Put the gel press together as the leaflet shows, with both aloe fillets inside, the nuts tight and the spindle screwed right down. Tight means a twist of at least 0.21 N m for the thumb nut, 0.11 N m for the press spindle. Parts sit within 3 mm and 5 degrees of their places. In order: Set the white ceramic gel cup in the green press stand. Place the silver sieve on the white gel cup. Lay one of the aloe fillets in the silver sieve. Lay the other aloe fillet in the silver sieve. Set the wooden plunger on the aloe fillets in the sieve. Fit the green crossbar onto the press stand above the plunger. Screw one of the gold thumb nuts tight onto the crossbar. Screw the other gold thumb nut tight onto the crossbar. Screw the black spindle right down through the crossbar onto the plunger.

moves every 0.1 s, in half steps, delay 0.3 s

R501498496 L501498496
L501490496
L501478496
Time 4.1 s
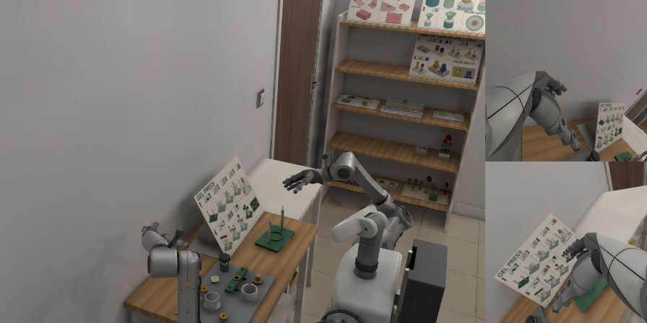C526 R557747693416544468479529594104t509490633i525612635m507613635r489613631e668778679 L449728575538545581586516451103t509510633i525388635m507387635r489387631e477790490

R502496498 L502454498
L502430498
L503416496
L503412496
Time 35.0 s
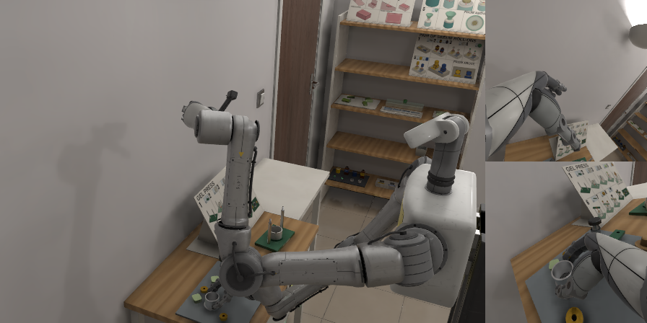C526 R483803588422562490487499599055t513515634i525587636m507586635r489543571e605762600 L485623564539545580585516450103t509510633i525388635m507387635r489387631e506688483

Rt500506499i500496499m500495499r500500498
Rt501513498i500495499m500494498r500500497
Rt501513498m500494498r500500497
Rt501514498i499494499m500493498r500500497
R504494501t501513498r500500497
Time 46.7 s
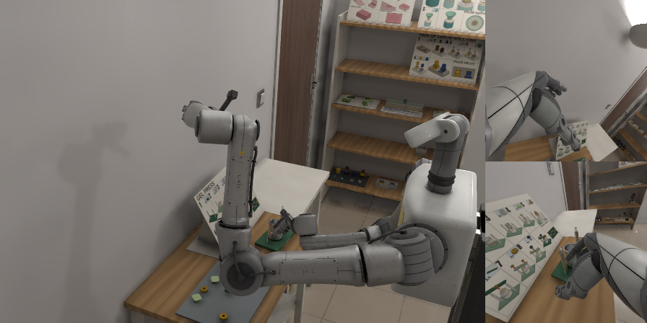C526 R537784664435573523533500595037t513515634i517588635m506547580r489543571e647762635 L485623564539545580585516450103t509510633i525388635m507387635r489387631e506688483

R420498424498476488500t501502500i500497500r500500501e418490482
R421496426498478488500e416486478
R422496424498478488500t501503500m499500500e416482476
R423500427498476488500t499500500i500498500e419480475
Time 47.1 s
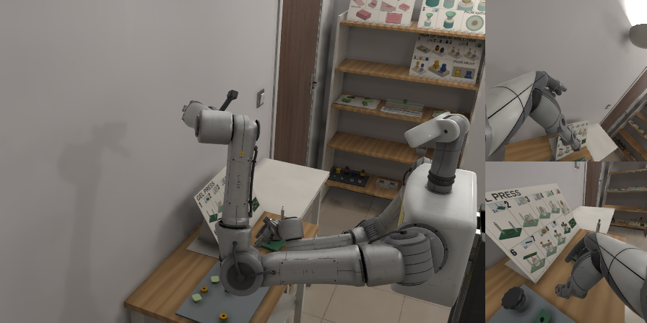C526 R520785648440579510517500599035t513515634i517585636m507547580r489544571e631762632 L485623564539545580585516450103t509510633i525388635m507387635r489387631e506688483

R427510431500476488500t500505499i500492499m500500498r500500498e425478473
R436520439500478488500t500501500i499500500m500499500r500500499e433478473
R450530453499482490500t500501500m500500501
R463534465501484492500i500504500m500500501r500500501
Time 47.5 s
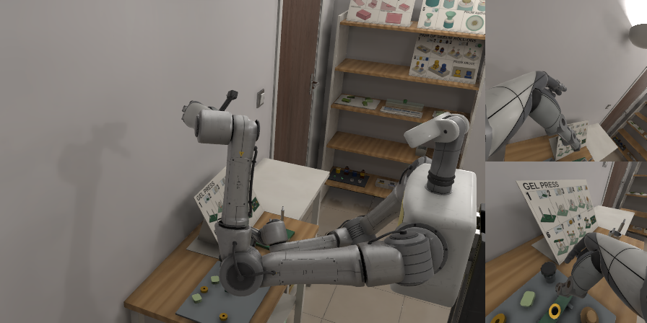C526 R503785631447585501500500600031t513518634i517582636m507547580r489543572e614758627 L485623564539545580585516450103t509510633i525388635m507387635r489387631e506688483

R479528479501488494500
R491522489
R498512498500496500500
R502504500500498500500
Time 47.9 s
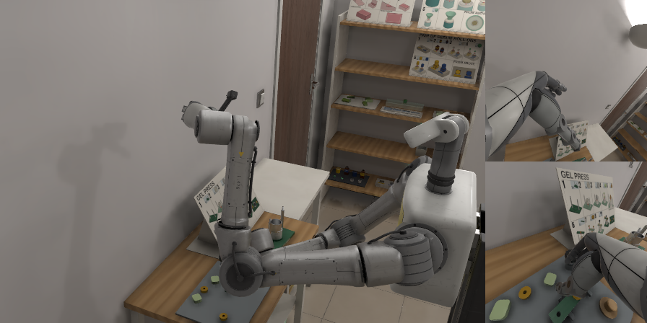C526 R492792620455589495487499599029t513519634i516582635m507547581r489543571e603755621 L485623564539545580585516450103t509510633i525388635m507387635r489387631e506688483

hold
hold
hold
hold
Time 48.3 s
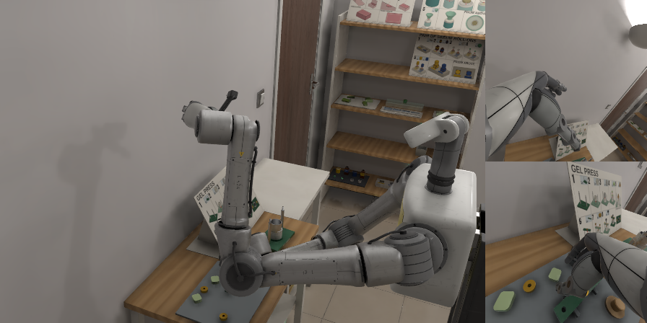C526 R490795619457590493483499599029t513519634i516582635m507547580r489543571e602755620 L485623564539545580585516450103t509510633i525388635m507387635r489387631e507688483

R504498503
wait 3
R499504504
R495512507
R488524511
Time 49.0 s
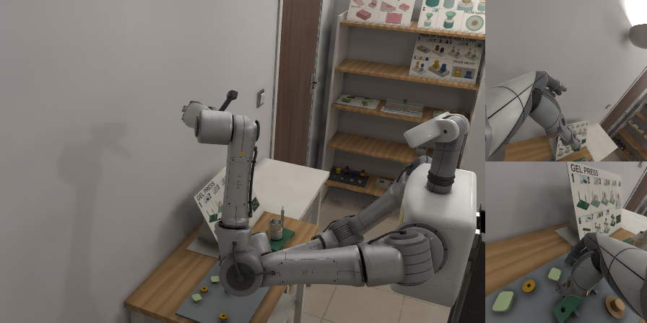C526 R490795619457590493483499599029t513519634i516582635m507547580r489543571e602755620 L485623564539545580585516450103t509510633i525388635m507387635r489387631e507688483

R484534514498500500500
R483538510
R483536506e477490491
R488530502e479490491
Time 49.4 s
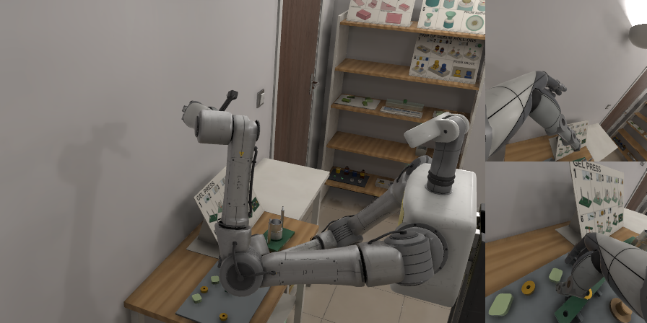C526 R488799621457590493483499599029t513519634i516582635m507547580r489543571e601754619 L485623564539545580585516450103t509510633i525388635m507387635r489387631e507688483

R490522501t501502500i500499500
R494516499t501506500i500495500
R498508498t502509500i500492500
Rt502510500i500490500
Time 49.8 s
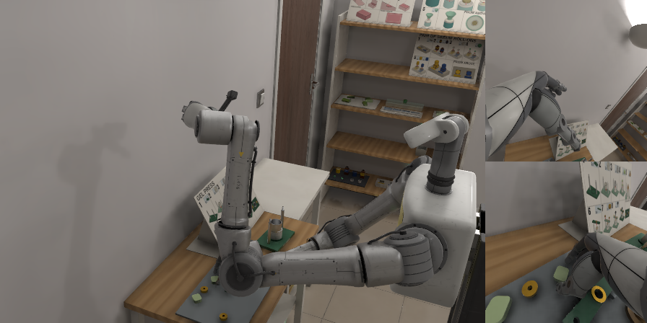C526 R484807622457590492483500599029t513519634i516582635m507547580r489543571e597753617 L485623564539545580585516450103t509510633i525388635m507387635r489387631e506688483

Rt500503500i500497500m500500499r500500499
Rt500505499i500496499m500500497r500500497
Rt500504499m500500496
Rt500507499i500494499r500500497
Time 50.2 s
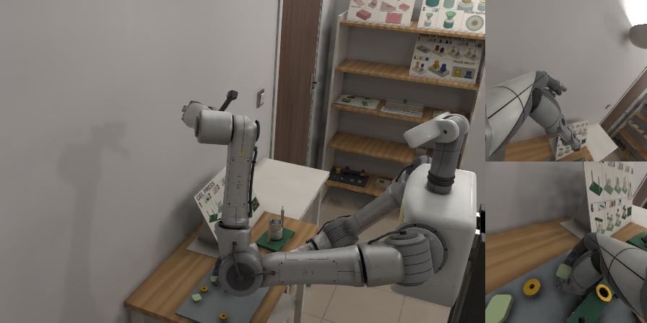C526 R483808621457590492483500599018t515527634i516575635m507547580r489543571e596753616 L485623564539545580585516450103t509510633i525388635m507387635r489387631e506688483

Rt500506499i501494499m500500497r500500497
Rt500506499m500500497r500500497
Rt500506499i501493499m500500497r500500497
R502496500t500506499m500500497r500501497
R502490500t500506499m500500497
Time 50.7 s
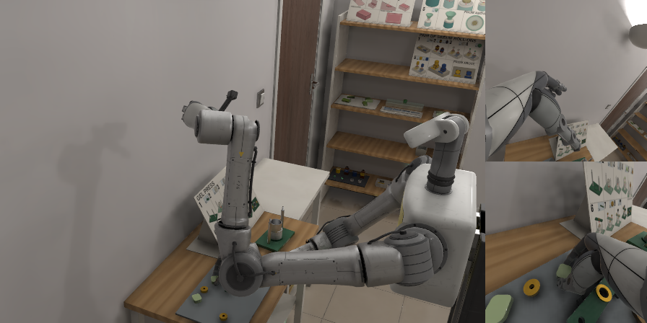C526 R483808621457590492483500599017t515528634i516574635m507547576r489544567e596753616 L485623564539545580585516450103t509510633i525388635m507387635r489387631e506688483

R502476500t500507499m500501497r500501498
R504464501t500507499r500501498
R504460503
R502464500
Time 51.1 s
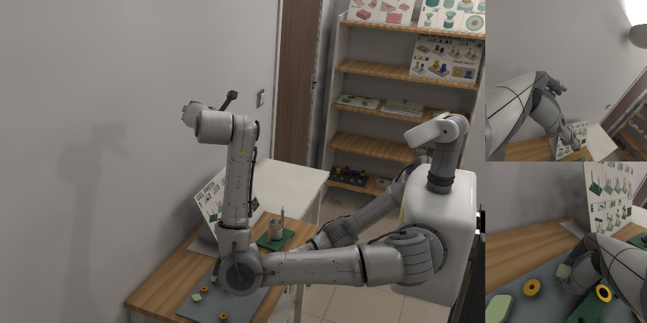C526 R483808621457590492483500599017t515528634i517574635m507547572r489544564e596753616 L485623564539545580585516450103t509510633i525388635m507387635r489387631e506688483

R502478500500498500500
hold
Rt500507498
hold
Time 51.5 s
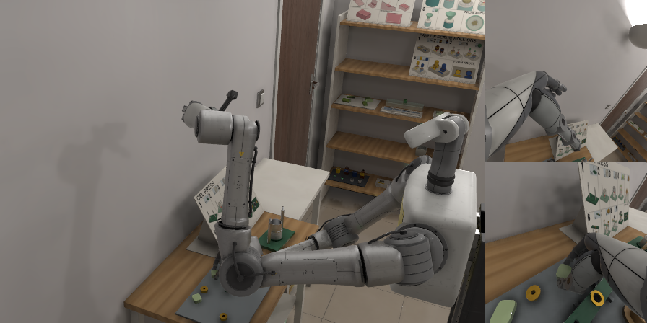C526 R483801621457590492483500599017t515528634i516574635m507548570r489545562e597752618 L485623564539545580585516450103t509510633i525388635m507387635r489387631e506688483

R504498499
R511494495500502500500
R523488493500504500500
R540482491500508500500
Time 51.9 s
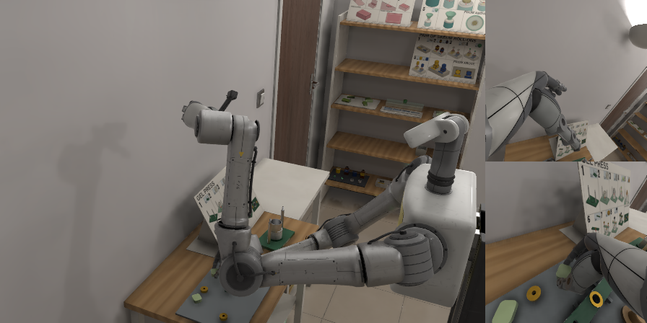C526 R483800621457590492482500598017t515528634i516574635m507548570r489545562e597752618 L485623564539545580585516450103t509510633i525388635m507387635r489387631e506688483

R555480496500512500500t500507499e529516508
R568476507500514500500t500507499e538518515
R577474525500516500500t500507499e548518519
R580478547500518500500t500507499e553518524
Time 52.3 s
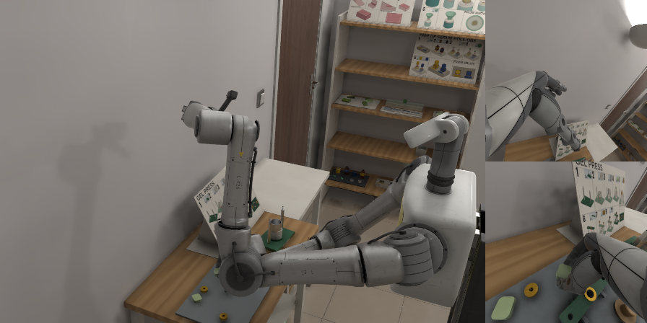C526 R488798620457590493485500599017t515528634i516574635m507548570r489545562e600754618 L485623564539545580585516450103t509510633i525388635m507387635r489387631e506688483

R580480564500520500500t500507498e552512529
R579482574500520498500t500507498e554510534
R578482577500520498500t500507498e554506534
R578484579500520500500t500507499e554504534
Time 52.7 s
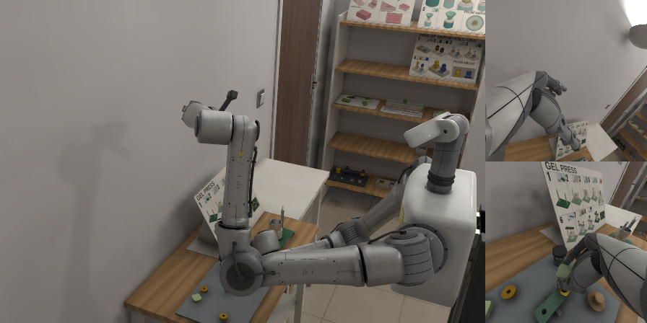C526 R502793625456590498497500600017t515528634i516574635m507548570r489545562e611758623 L485623564539545580585516450103t509510633i525388635m507387635r489387631e506688483

R578482579502520500500t500506499e554500534
R578482579502518498500t500506499e552498531
R578482579500518498500t500507499e552496529
R578482579500520500500t500507499e553496528
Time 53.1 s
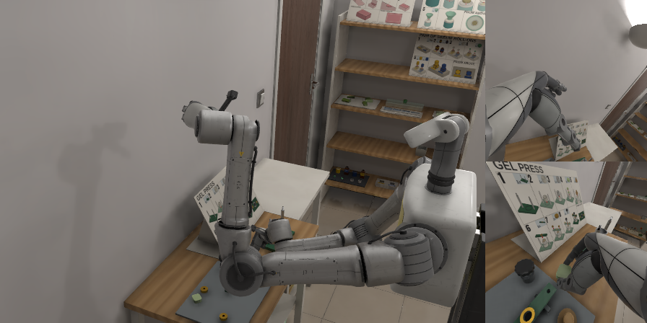C526 R518790641456590504511501599017t515528634i516574635m507548570r489545562e623760630 L485623564539545580585516450103t509510633i525388635m507387635r489387631e506688483

R578482577500520500500t500507499e551494527
R578482577502520498500t500507498e549492527
R576482577502520498500t500507498e547488525
R570484574500520500500t500507498e541488522
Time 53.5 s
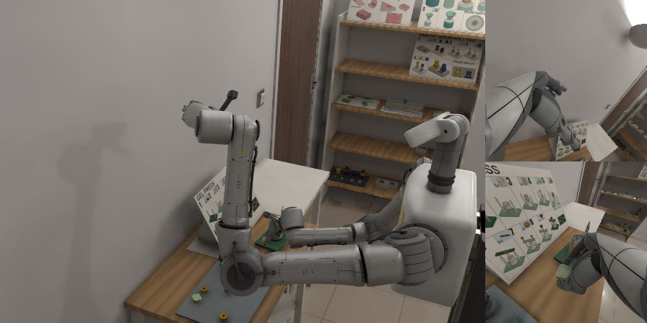C526 R534786658457590510524501597017t515528634i516574635m507548570r489545562e636760636 L485623564539545580585516450103t509510633i525388635m507387635r489387631e507688483

R561484573500518500500t500506499e531488521
R535486567502518498500t500506499e505488519
R508492562502518498500t500506499e478488515
R479500550500516500500t500507499e454490510
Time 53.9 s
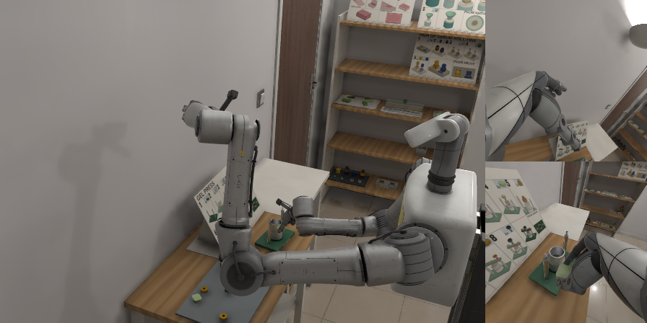C526 R550783675459590516537501593017t515528634i516574635m507548570r489545562e647758642 L485623564539545580585516450103t509510633i525388635m507387635r489387631e507688483

R463506537500512500500t500507499e445490506
R462512525t500507499
R469514518502504500500t500507498
R481512509t500507498
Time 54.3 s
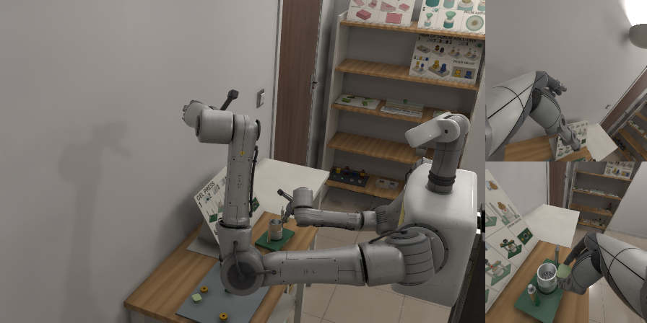C526 R553782689461590521548501588017t515528634i516574635m507548570r489545562e645756645 L485623565539545580585516450103t509510633i525388635m507387635r489387631e507688483

R489506505t500507498
R496502499500500500500t500506499
Rt500506499
Rt499506499
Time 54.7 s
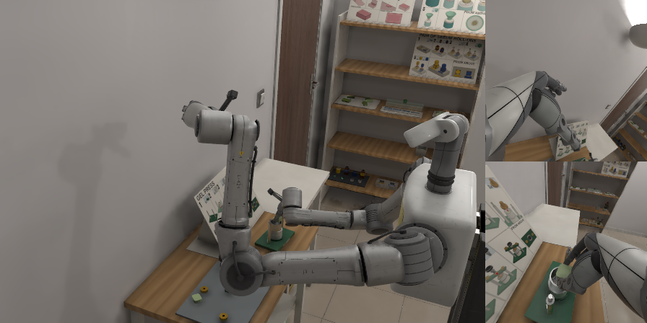C526 R546785693463590523552500586017t515528634i516574635m507548570r489545562e637755645 L485623565539545580585516450103t509510633i525388635m507387635r489387631e507688483

Rt500507499
Rt500507499
Rt500507499
Rt500507498
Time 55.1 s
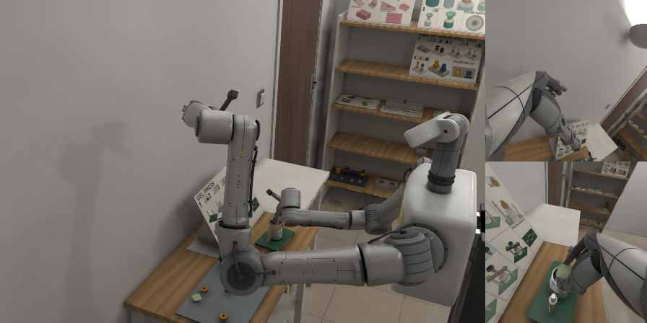C526 R545785693463590523552500586017t515528634i516574635m507548570r489545562e637755645 L485623564539545580585516450103t509510633i525388635m507387635r489387631e507688483

Rt499507498
Rt499507498
Rt499507499
Rt499507499
Rt499507499
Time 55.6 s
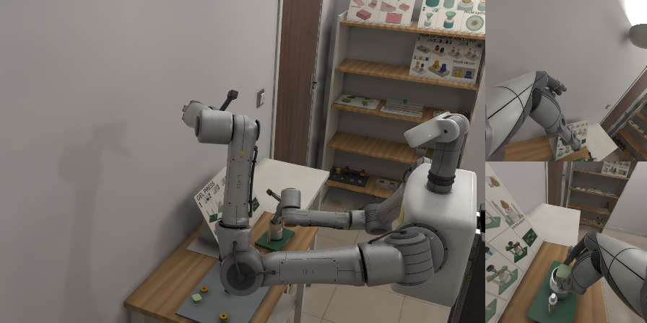C526 R545785693463590523552500586017t515528634i516574635m507548570r489545562e637755645 L485623564539545580585516450103t509510633i525388635m507387635r489387631e507688483

R500500498t499507498
Rt499507498
R500502498t499507498
R500506500t499507499
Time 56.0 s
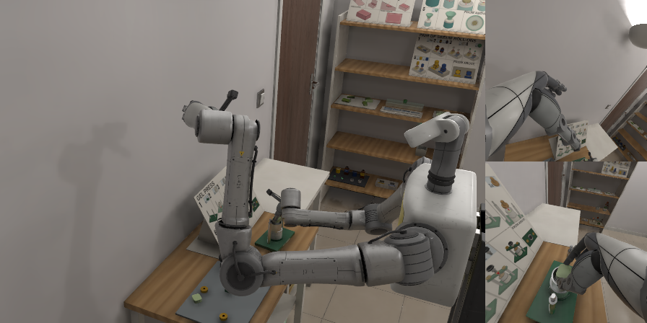C526 R545785693463590523552500586017t515528634i516574635m507548570r489545562e637755645 L485623564539545580585516450103t509510633i525388635m507387635r489387631e507688483

R500506500t499507499
R500504498t499507499
R502500498500500498500t499503499i500497499
Rt500500499i500499500
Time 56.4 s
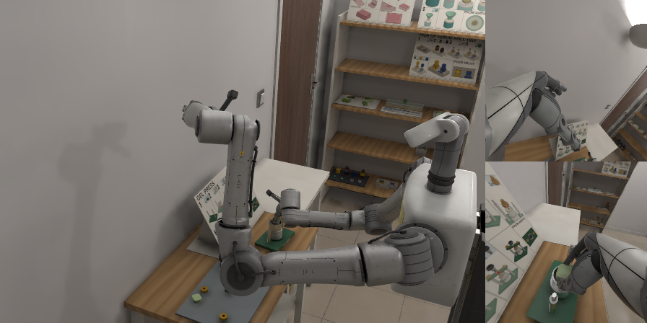C526 R545786694463590523552500586017t515528634i516574635m507548570r489545562e636755645 L485623564539545580585516450103t509510633i525388635m507387635r489387631e507688483

Rt500499500i500501500
hold
Rt500499500i500501500
Rt500499500i500501500
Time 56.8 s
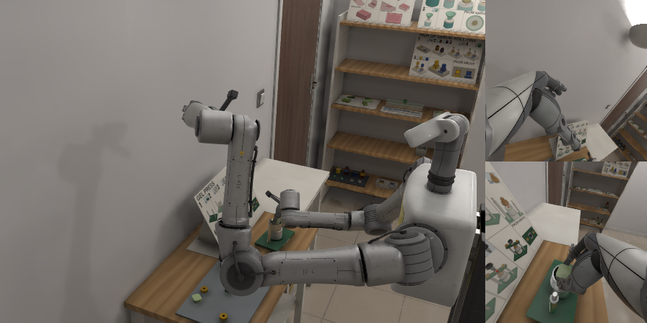C526 R545787694463590523552500586018t515527634i516574635m507548570r489545562e636755644 L485623564539545580585516450103t509510633i525388635m507387635r489387631e507688483

Rt499496500i500504500
Rm500500502r500499501
Rm500499505r500499505
Rm500500506r500499506
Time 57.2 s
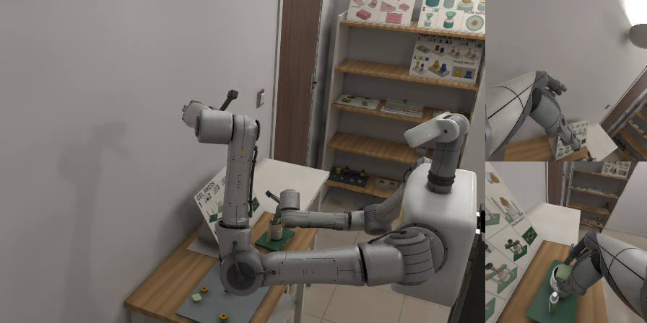C526 R545787694463590523552500586020t514526634i516576636m507548570r489545562e636755644 L485623564539545580585516450103t509510633i525388635m507387635r489387631e507688483

Rm500500506r500499506
Rm500500505r500499505
hold
Rm500500502
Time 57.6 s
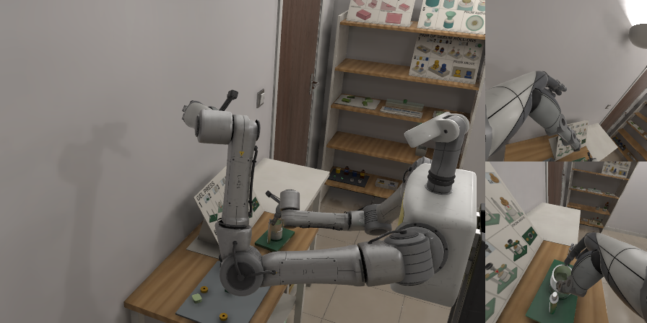C526 R545787694463590523552500586025t514522634i516579636m507547574r489544566e636755644 L485623564539545580585516450103t509510633i525388635m507387635r489387631e507688483

hold
hold
R503494496
R505490495
R509478491
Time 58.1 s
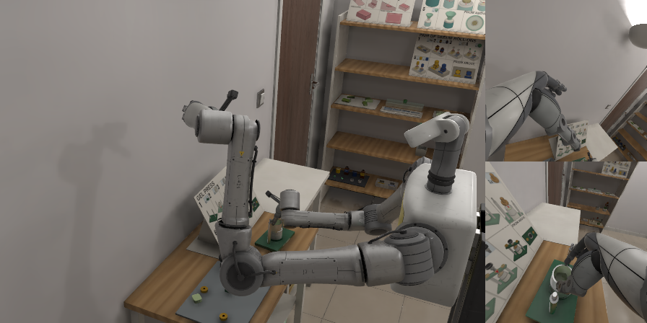C526 R545787694463590523552500586025t514522634i516580636m507547579r489543571e636755644 L485623564539545580585516450103t509510633i525388635m507387635r489387631e507688483

R514466488
R512462473502496502500e509498505
R506466454502490502500t500498500i500501500
R497478435502486502500t500497500i500502500
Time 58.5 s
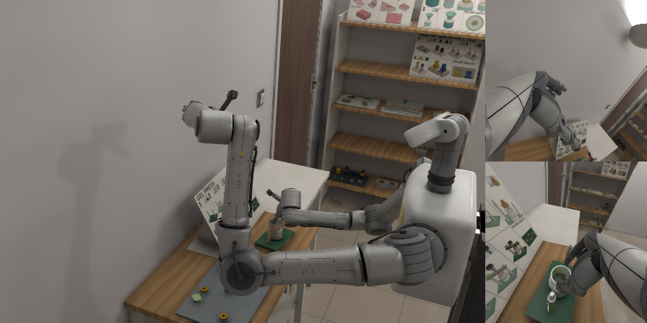C526 R546784692463590523552500586025t514522634i516580636m507547580r489543571e637755644 L485623564539545580585516450103t509510633i525388635m507387635r489387631e507688483

R487490417502482502500i500502500
R477504404501476504500e501516478
R470514399501474504500e499516478
R464520398499474504500e491516475
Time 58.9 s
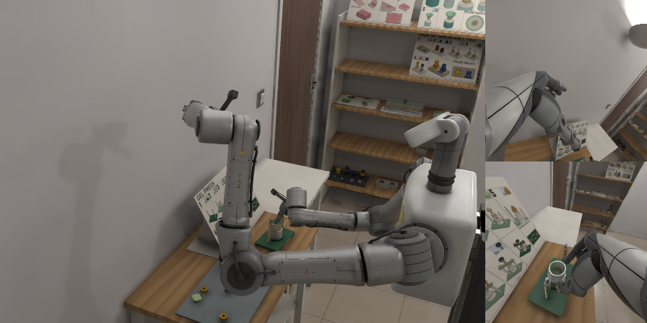C526 R546779682460589521545499589028t514520634i516581636m507547580r489543571e640756644 L485623565539545580585516450103t509510633i525388635m507387635r489387631e507688483

R457520399499472504500e486514472
R451518404501472506500e480512473
R444518407501472506500e471510474
R440518411499472506500e465508477
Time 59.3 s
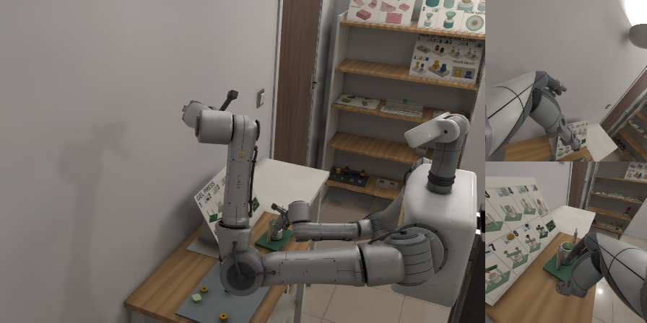C526 R539782661455588514528499596029t513519634i516582636m507547580r489543571e640760638 L485623564539545580585516450103t509510633i525388635m507387635r489387631e506688483

R435518412499472506500e459504478
R435520414499474506500e457502478
R433518414499472506500e455500478
R431516416497472506500e453498477
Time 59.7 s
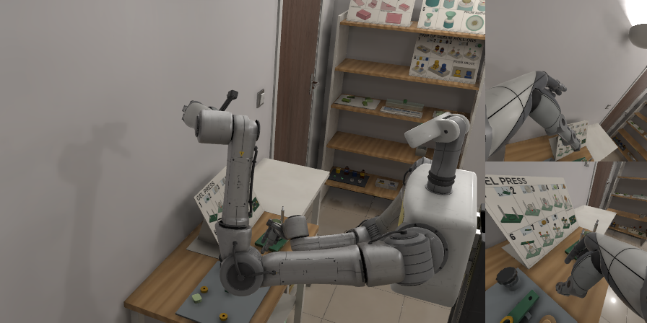C526 R527786641450586505508499600029t513519634i516582636m507547580r489543571e635762633 L485623564539545580585516450103t509510633i525388635m507387635r489387631e506688483

R426516423497472506500e448494479
R421516428497472506500e442490480
R417516432499472506500e438486479
R414516436497472506500e434480479
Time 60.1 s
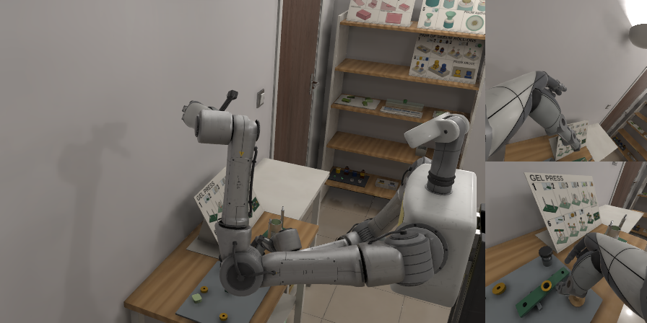C526 R512790622447585495489499599029t513519634i516582636m507547580r489543571e626762628 L485623564539545580585516450103t509510633i525388635m507387635r489387631e506688483

R412514439497474506500e434478479
R419512446497476506500e437476477
R428510454497478506500e442478478
R444508464497482506500e454480482
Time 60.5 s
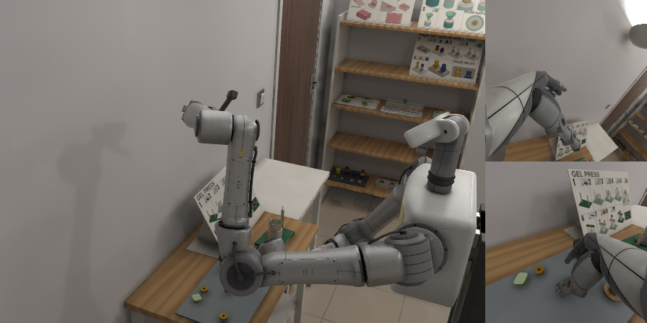C526 R494794607447583483469500595029t513519634i516582636m507547580r489543571e613760623 L485623564539545580585516450103t509510633i525388635m507387635r489387631e506688483

R461504474497488504500
R480500487498492502500
hold
hold
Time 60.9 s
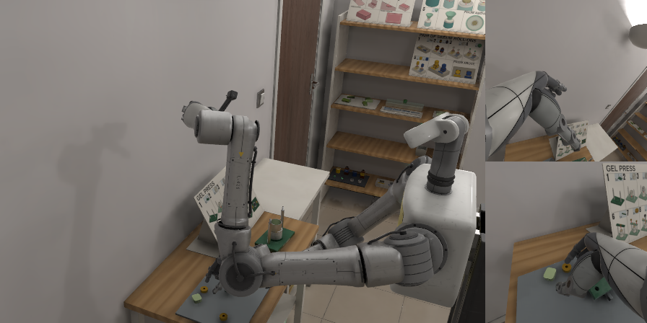C526 R479797597447581475456500590029t513519634i516582636m507547580r489543571e602755618 L485623564539545580585516450103t509510633i525388635m507387635r489387631e506688483

hold
hold
hold
R502498502
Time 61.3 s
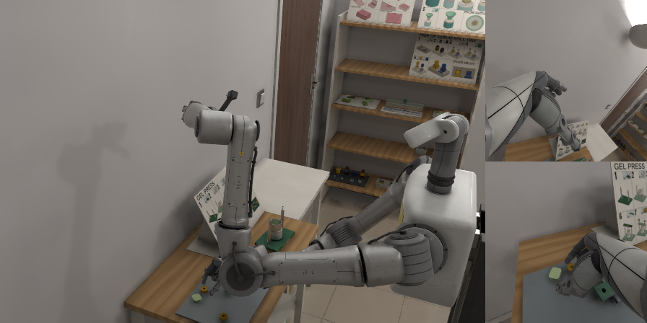C526 R478797596448581473454500589029t513519634i516582636m507547580r489543571e600754617 L485623564539545580585516450103t509510633i525388635m507387635r489387631e506688483

R503498505
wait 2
R502498500
hold
R500502500
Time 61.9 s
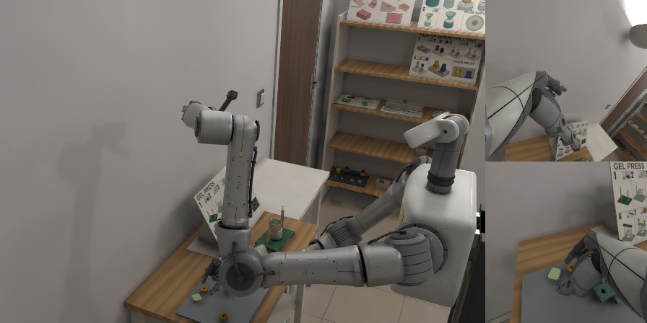C526 R478797597447581473454500589029t513519634i516582636m507547580r489543571e600754618 L485623564539545580585516450103t509510633i525388635m507387635r489387631e506688483

R494506501
R485514504
R477524505
R473532502502502500500
R476534499
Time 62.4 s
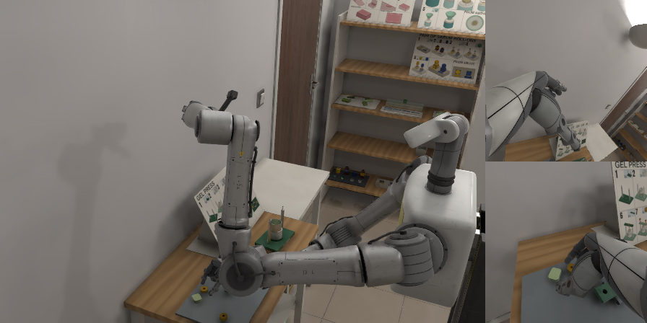C526 R476798597447581473454500589029t513519634i516582636m507547580r489543571e599754617 L485623564539545580585516450103t509510633i525388635m507387635r489387631e506688483

R479530493
R485524494
R491516495t501504500i500496500
R496508497t501508500i500493500
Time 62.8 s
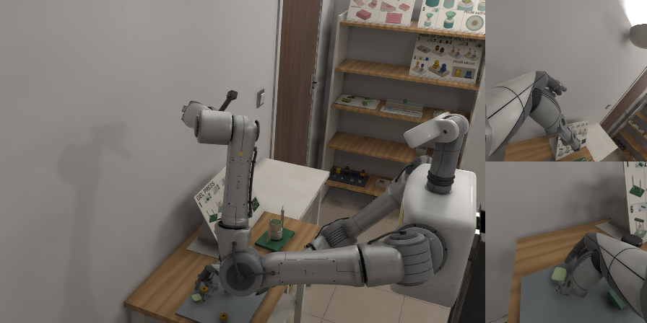C526 R471805597447581474455499589029t513519634i516582636m507547580r489543571e594752612 L485623564539545580585516450103t509510633i525388635m507387635r489387631e506688483

R500502500t502511500i500490500
Rt501505500i500494500
Rt501505500i500495500
Rt500502499i500497499
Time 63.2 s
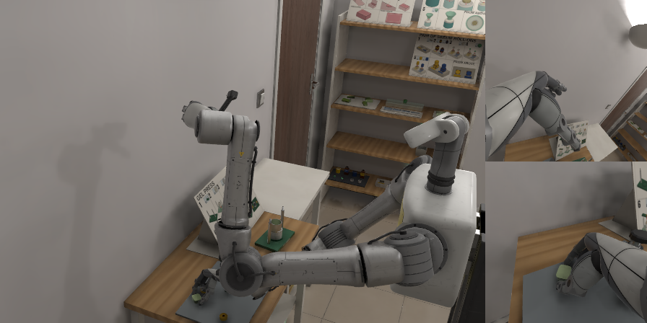C526 R468808596447581474455500589024t514522634i516577636m507547580r489543571e591751607 L485623564539545580585516450103t509510633i525388635m507387635r489387631e506688483

R502502502t501507498i501493498m500500498r500501499
Rt501508498i501493498m500500496r500500497
Rt501508499
Rm500500497r500500497
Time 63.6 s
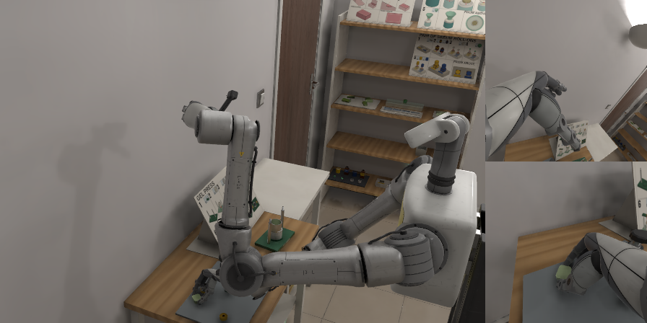C526 R468808596447581473455500589019t514525634i516573636m507547580r489543571e591751607 L485623564539545580585516450103t509510633i525388635m507387635r489387631e507688483

R502498502m500500497r500500497
R502496502m500500497r500500497
R502486502500500502500t501508499m500500497r500500497
R504470501t500506499i500497499m500500497r500501498e498494516
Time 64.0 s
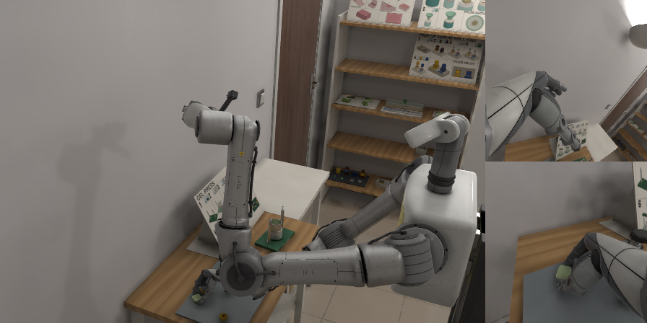C526 R468808596447581473454500589018t514525634i517572635m507548575r489544567e591751607 L485623564539545580585516450103t509510633i525388635m507387635r489387631e507688483

R504460501t500505499i500497500m500500499
R504458501r500501500
R504470501t500504499m500500502
R502484500r500500501
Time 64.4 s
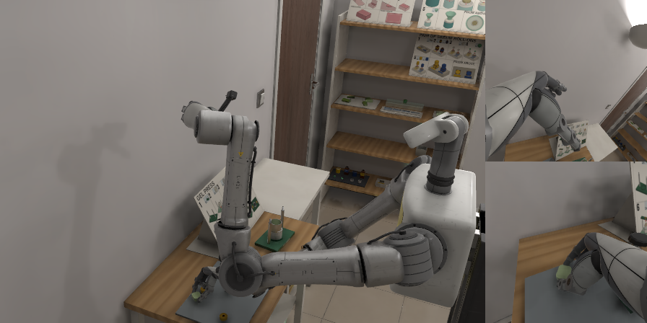C526 R468805596447580473455499589018t515526634i516573635m507548571r489544564e591751609 L485623564539545580585516450103t509510633i525388635m507387635r489387631e506688483

hold
R502498500
hold
R510496503500502500500
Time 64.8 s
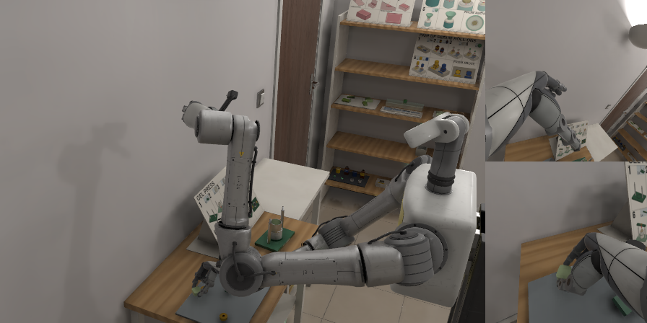C526 R468800596447580473455499589018t515526634i516573636m507548573r489545564e591750611 L485623564539545580585516450103t509510633i525388635m507387635r489387631e506688483

R517494508500504500500
R532494519500508500500
R548492531500512500500
R569488544500516500500e550524533
R584484552500520500500e562526537
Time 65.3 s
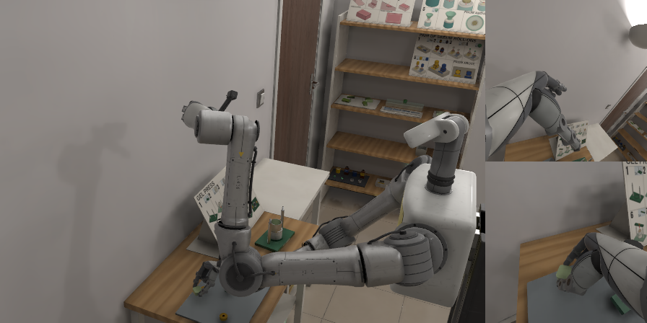C526 R469800597447581474456499590018t515526634i516573636m507548573r489544565e592751612 L485623564539545580585516450103t509510633i525388635m507387635r489387631e506688483

R593484557500522500500t500505499i501493498e568526534
R595484560500524500500t500506499e571526530
R594484564500524500500t500507499i501492498m500500499r500501499e569522528
R590484567500524500500t501508499m500500498r500501498e565518525
